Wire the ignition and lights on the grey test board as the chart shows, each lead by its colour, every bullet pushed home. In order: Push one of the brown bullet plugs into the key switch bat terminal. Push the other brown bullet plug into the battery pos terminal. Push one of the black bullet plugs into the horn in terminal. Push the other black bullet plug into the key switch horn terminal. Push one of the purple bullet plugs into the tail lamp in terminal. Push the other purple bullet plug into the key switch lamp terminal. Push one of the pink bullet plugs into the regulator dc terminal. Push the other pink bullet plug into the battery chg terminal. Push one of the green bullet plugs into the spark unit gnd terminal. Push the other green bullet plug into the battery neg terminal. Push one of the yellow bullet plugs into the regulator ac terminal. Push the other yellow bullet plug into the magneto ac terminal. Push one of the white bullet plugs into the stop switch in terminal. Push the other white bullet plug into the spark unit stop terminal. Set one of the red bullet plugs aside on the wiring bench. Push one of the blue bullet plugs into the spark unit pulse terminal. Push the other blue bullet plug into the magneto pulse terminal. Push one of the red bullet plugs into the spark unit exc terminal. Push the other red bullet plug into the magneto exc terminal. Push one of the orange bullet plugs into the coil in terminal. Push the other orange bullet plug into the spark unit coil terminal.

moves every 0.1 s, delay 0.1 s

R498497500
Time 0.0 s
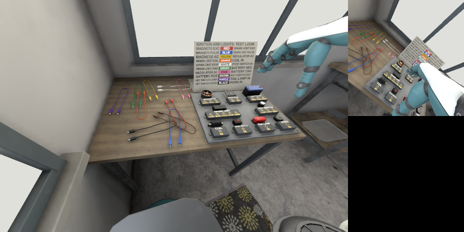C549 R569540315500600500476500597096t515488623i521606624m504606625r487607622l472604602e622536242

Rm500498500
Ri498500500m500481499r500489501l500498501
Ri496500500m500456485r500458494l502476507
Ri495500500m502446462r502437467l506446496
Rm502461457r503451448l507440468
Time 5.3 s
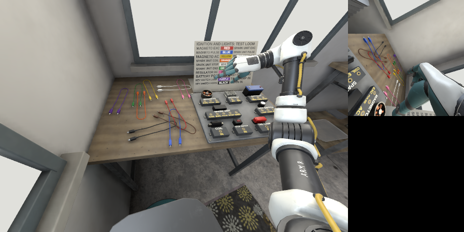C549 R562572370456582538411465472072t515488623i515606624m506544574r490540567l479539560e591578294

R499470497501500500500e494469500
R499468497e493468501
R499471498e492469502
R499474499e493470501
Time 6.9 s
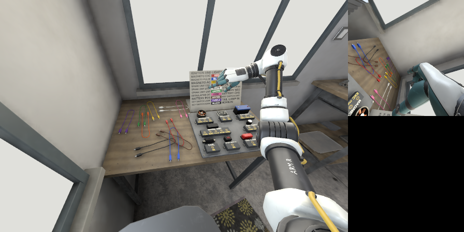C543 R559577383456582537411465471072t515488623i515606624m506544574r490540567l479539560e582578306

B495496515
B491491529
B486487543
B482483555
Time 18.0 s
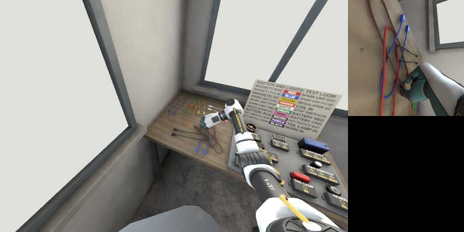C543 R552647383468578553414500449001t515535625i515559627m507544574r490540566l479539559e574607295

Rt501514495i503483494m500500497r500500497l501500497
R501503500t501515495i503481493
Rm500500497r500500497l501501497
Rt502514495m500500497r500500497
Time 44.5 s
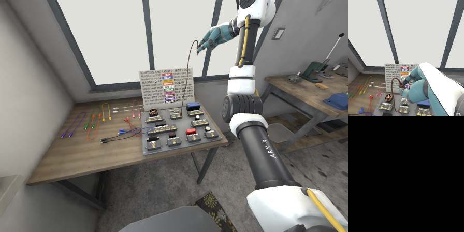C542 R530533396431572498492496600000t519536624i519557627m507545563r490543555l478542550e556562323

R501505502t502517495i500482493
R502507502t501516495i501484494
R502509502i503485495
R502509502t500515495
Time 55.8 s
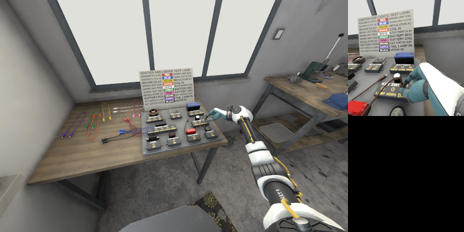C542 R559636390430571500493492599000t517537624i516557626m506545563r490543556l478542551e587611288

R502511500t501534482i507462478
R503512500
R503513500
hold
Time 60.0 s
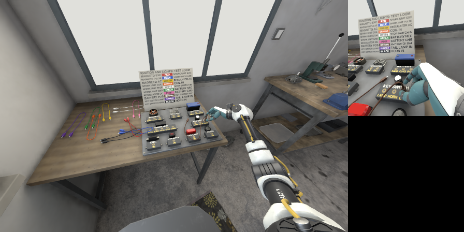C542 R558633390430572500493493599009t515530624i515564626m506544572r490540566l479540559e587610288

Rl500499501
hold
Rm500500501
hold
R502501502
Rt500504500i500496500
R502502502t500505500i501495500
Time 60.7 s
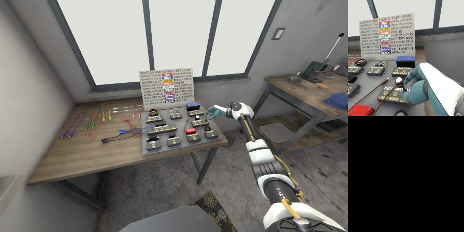C542 R557631390430572500493493599009t515530624i515564626m506544574r490540566l478539560e587610288

R501503502t500505500i501494500
R501504502t500503499i500496499
R501504502t501516494i502484494m500500498r500500498l501501498
R502505502t503527488i505474487m500500497r500500497l501500497
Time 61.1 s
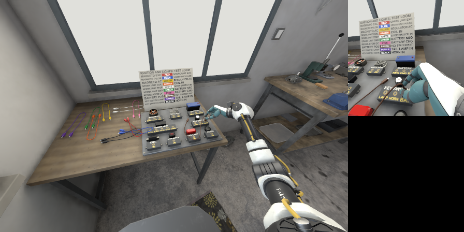C542 R558631390430572500493493599001t515535624i516558625m506544574r490540566l478539560e587610288

R502505502t504532484i506470483m500500497r500500497l501500497
R502506501t504532484i506470483m500500497r500500497l501500497
R502508501t503530485i506471484m500500497r500500497
R502510501t503527487i505473486m500500497r500500497l500500498
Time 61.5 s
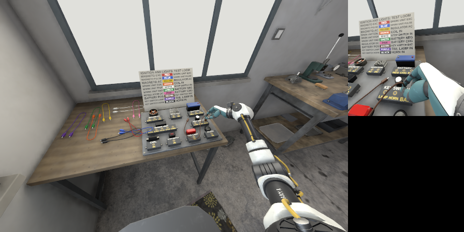C542 R558632390430572500493493599000t516540623i517554624m506544571r490540563l479539556e587610288

R502512501t502524489i504476488m500500497r500500497l500500498
R501514500t501520492i503480491m500500497l500500498
R501515500t500515495i502486494m500500497r500501497l500501498
R501517500498500499500t498509497i500491496m500500497l500501498
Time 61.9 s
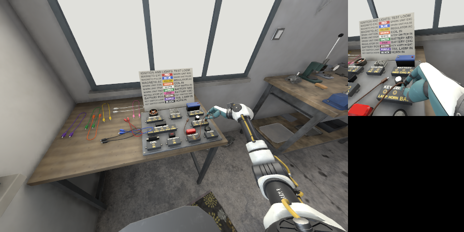C542 R558632390430571501493492599000t518542622i518551624m506544567r490540559l479539554e587610289

R503516501t497504499i500495498m500500497
Rt497502499i500497499m500501498r499501499l500501499
Rt497494502i499505502m500499507r500499507l500499506
Rr500499507
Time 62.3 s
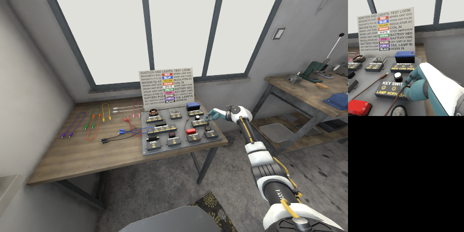C542 R558637389430572499493494600000t517543623i517552624m507544563r490541557l479541552e587611287

R501502502l500499504
Ri500501500m500500502r500500502l500500502
Rm500500502r500500502
R501501502m500500502l501500502
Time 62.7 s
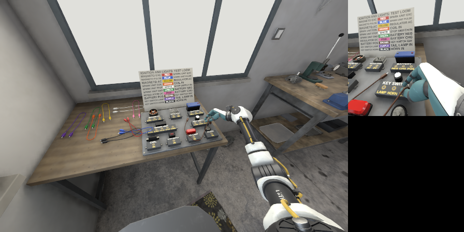C542 R558637389431572499493494600000t515537624i516556626m507543571r490540564l478539558e587611287

R501500502t500506500i500495500m500501503
R501499502
R501497502t500506500i501493499r500500501
R501493502t500506500i501493498
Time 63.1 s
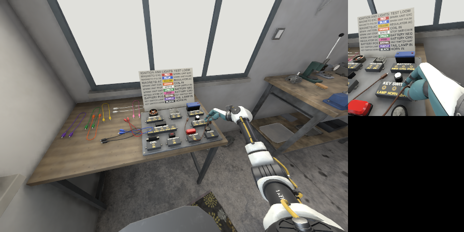C542 R558636389430572499493494600000t515541625i516554626m507544574r490540566l479539559e587611287

R501490502i501496499
R501487502t501507497i501493498m500500499r500501499l500500499
R499486502500499500500t501513495i502487495m500500497r500500497l500500497
R495487502500498500500
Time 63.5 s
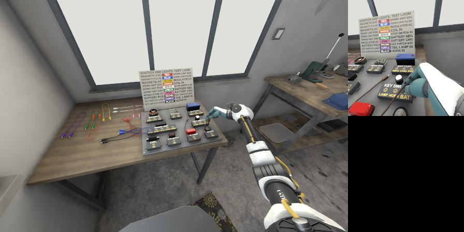C542 R558632389431572499493494600000t514542626i517553626m507544574r490540566l479539559e588610287

R489489502499496500500m500500497r500500497l501500497
R483492502499495500500t502512496m500500497r500500497l501501498
R478495502498493500500m500500497r500500497l501501498
R474497502498492500500m500500497r500500497l500500498
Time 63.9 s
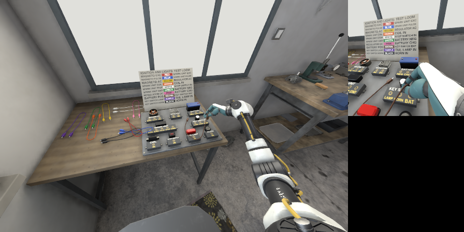C542 R553627389431572496488494599000t514542625i516552626m507544570r490540562l479540556e587609289

R471499501498492500500m500500497r500500497l500500498
R470500501499492500500m500500497l500500498
R471500501499491500500m500500497r499501498l500501498
R471500501499491500500m500500497
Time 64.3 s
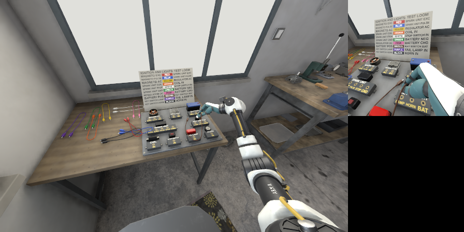C542 R542626388432572487478496597000t514542625i516552626m507544566r491540559l479540553e579611294

R472501501498493500500r500501499l500501499
R474503501499494500500m500501498r500501499l500501499
R476504501499494500500r500501499
R478505501499495499500r500501499
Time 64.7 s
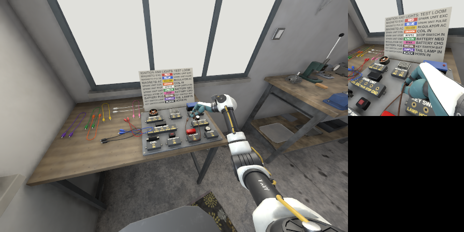C542 R531626388433572479468498595000t514542625i516552626m507545563r490541557l478541551e570611298

R478505501499495499500r500502499
R479506501500496500500
R479506501500496500500
R480507501500496500500
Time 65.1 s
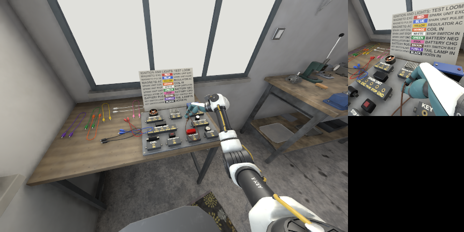C542 R522627387436572474461499592000t514542625i516552626m507545563r490543556l478542551e563611301

R479506501499496500500
R479506501499496500500
R480506502500496500500
R480506501500496500500
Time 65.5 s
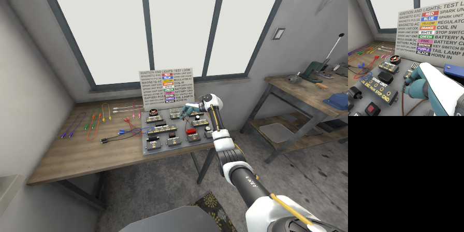C542 R514629387437572470457499590000t514542625i516552626m507545563r490543556l478542551e557611303

R483506501499497500500
R486505501499497500500
R490504502
R493503502500499500500
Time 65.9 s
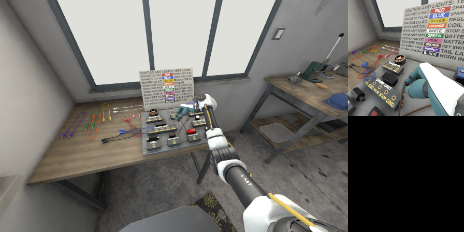C542 R507631386439572467452500588000t514542625i516552626m507545563r490543556l478542551e552610304

hold
R499501502
hold
hold
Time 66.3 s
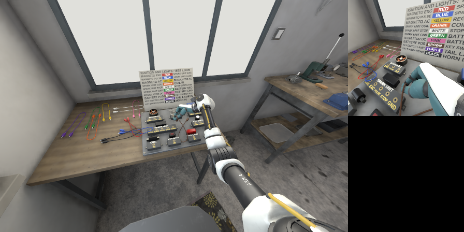C542 R505632386439572466451500587000t514542625i516552626m507545563r490543556l478542551e550610304

hold
R501502502500499500500
hold
hold
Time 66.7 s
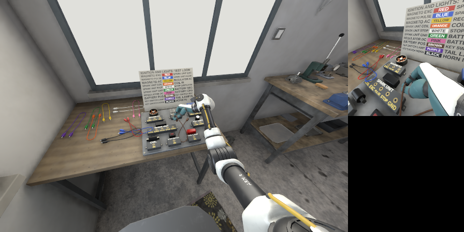C542 R505632386439572466451500587000t514542625i516552626m507545563r490543556l478542551e550610305

hold
hold
R501502501
R501504501500500499500
R502507501500499499500
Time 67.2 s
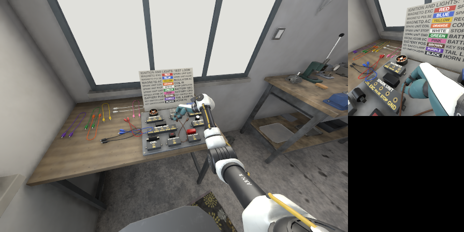C542 R505632386439572466451500587000t514542625i516552626m507545563r490543556l478542551e550610305

R502509501501498498500
R503510501502497497500
R504510500503496496500
R505509498504495494500
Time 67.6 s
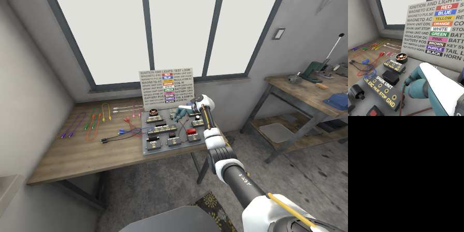C542 R505634386442574466449500586000t514542625i516552626m507545563r490543556l478542551e549610305

R505507497505495492500
R505506496506495491500
R505505495506494491500
R505504497505495492500
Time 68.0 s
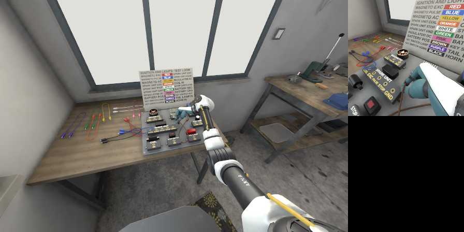C542 R507637384452581467443500582000t514542625i516552626m507545563r490543556l478542551e549611304

R504502499504497495500
R502502500502499497500
hold
hold
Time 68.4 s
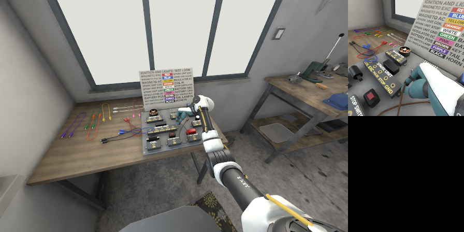C542 R509638383460587470440500580000t514542625i516552626m507545562r490543556l478542551e548613302

hold
hold
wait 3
Rt502509497i502490496m500500501r499500501l500500501
Rt501499499i500500499m500499505r500498503l501498502
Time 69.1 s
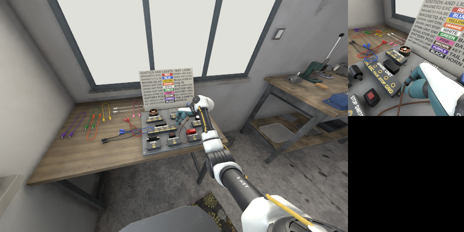C542 R509638383460587470440500580000t514542625i516552626m507545563r490543556l478542551e548613302

Rt501488500i499511500m500498510r500499505l501498504
R500502501t501485499i499515500m500500508r500499505l501498507
Ri499513500m500500502r500499504
Rm500500502r500500502
